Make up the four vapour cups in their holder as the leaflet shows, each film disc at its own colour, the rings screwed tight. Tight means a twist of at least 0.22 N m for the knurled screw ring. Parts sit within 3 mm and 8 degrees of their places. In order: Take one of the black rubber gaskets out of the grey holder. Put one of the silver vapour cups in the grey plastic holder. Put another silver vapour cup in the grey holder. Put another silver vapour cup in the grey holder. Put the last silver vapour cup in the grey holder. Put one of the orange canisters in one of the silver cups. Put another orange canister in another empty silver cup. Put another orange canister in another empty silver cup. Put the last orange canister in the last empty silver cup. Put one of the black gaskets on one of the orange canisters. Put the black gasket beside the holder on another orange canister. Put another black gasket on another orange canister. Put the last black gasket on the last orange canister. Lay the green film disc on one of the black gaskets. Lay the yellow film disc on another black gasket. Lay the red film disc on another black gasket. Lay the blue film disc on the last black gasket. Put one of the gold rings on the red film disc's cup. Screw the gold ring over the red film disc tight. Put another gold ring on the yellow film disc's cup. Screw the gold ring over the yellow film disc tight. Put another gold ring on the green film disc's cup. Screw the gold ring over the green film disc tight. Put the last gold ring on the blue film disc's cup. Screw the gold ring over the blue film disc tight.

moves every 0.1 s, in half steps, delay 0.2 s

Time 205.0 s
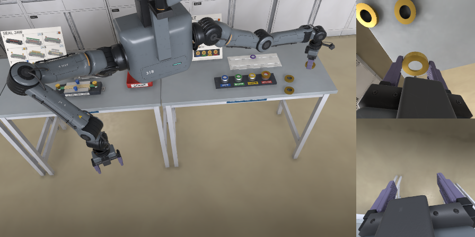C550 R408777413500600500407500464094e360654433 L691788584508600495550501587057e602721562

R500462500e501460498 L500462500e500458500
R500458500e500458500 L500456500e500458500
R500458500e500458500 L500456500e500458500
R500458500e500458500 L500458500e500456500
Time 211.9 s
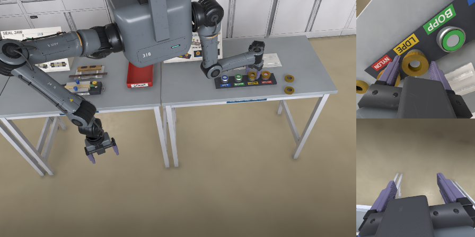C550 R408755413500600500407500464094e360632432 L606806587500600500429499571066e534746541

hold
L500498500500510500500
L500500500500548500500
L500500500498588501500
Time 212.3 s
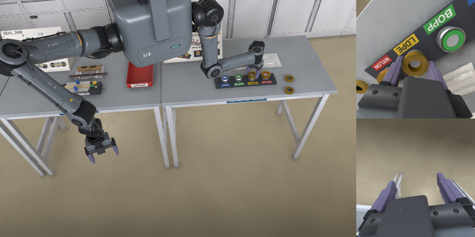C550 R408755413500600500407500464094e360632432 L606806587500600501430499571057e534746541

L502500499498604501500
L502500499500608500500
L500500500499608498500
L500500500498606499500
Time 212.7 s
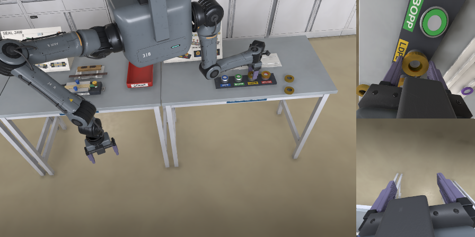C550 R408755413500600500407500464094e360632432 L606806587499600500487500599057e533746540

L502500499500606500500
L502500499500606500500
L500500500500606500500
L500500500500606500500
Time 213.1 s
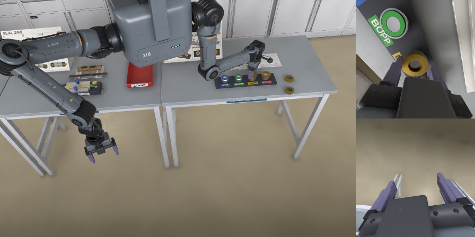C550 R408755413500600500407500464094e360632432 L606806587500600500564500577057e531747538

L500500500500606500500
L500500500498606501500
L500500500500606500500
L500500500500606500500
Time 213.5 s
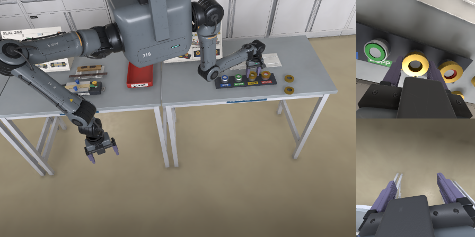C550 R408755413500600500407500464094e360632432 L606806587500600500600500506057e531747536

L500500500500608500500
L500500500501608502500e519500509
L500500500501606502500
L500500500500606500500
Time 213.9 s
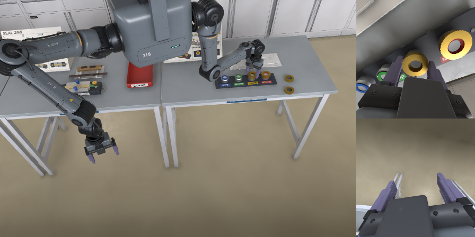C550 R408755413500600500407500464094e360632432 L606806587500600500572500431057e532746536

L500500500500606500500
L500500500500606500500
L500500500500606500500
L500500500500606500500
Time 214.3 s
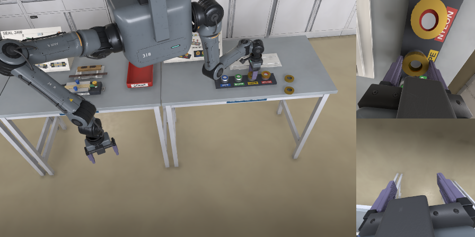C550 R408755413500600500407500464094e360632432 L606806587500600500500500400057e537746538

L500500500500608500500e512496513
L502500499500608500500e504498507
L502500499500606500500e499500502
L502500499500606500500e498500499
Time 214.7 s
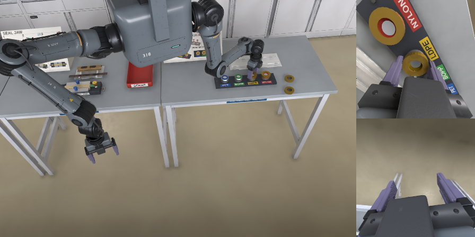C550 R408755413500600500407500464094e360632432 L606806587500600500427500432057e540746541

L500500500499606498500e498500501
L500500500499608498500e498500501
L502500499500608500500e500500500
L502500499500606500500e500500500
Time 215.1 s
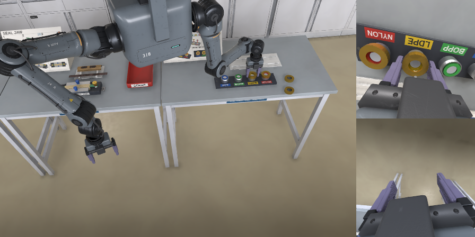C550 R408755413500600500407500464094e360632432 L606806587500600500400500507057e540746542

L502500499499606498500e498500499
L502500499499608498500e500500500
L502500499500608500500e502500501
L502500499500598500500
